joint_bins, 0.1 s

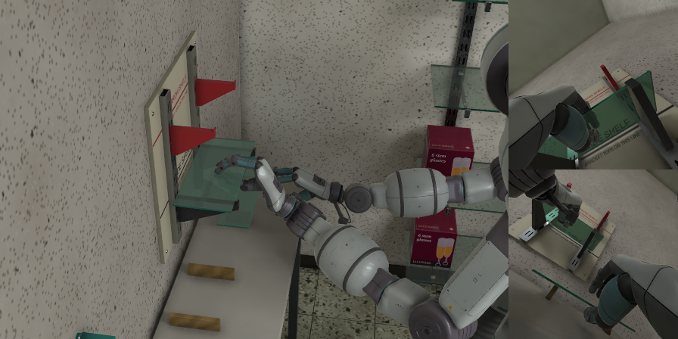R joints -5 23 -5 99 49 19 -27, 622 -326 51, 89 0 -46, 46 -1 89, 30, tips 22 33 153, 30 84 155, 6 83 155. L joints 24 0 -41 84 55 49 -62, 723 -121 253, 100 1 0, 0 0 -100, 1, tips 22 -50 151, 30 -71 154, 6 -72 154. Torso joints 563. Base. Camera 383 1303 1256, 15 -81 -56, -98 -18 0

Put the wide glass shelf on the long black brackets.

128 128 128 128 128 128 128 66 128 128 128 128 128 128 128 128 128 128 128 128 128 128 128 128 9 128 129 128 128 128 128 128 127 128 128 128 128 128
